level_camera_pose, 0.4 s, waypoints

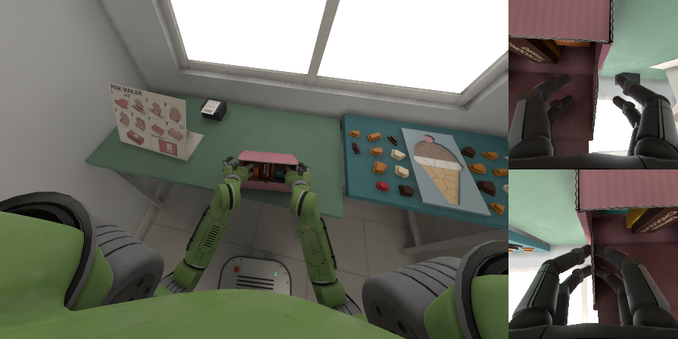R 172 631 405, 9 52 85, -99 -1 11, 0, tips 19 -7 145, 18 6 145, -18 6 145, -18 -6 146. L -59 631 429, 9 52 85, -100 2 10, 66, tips 19 41 147, 18 -40 147, -18 -41 146, -18 41 147. Base. Head 6 58. Camera 1557, 0 85 53, 100 0 0
R543658351509552585401499511000t500500500i500500500m500500500r500500500 L485658357509552585400502510066t500500500i500500500m500500500r500500500 B500500500 E500500

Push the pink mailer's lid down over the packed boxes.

R543658351509551585401499511000t500524486i500466476m500465474r500534477 L484641343516567572408483535066
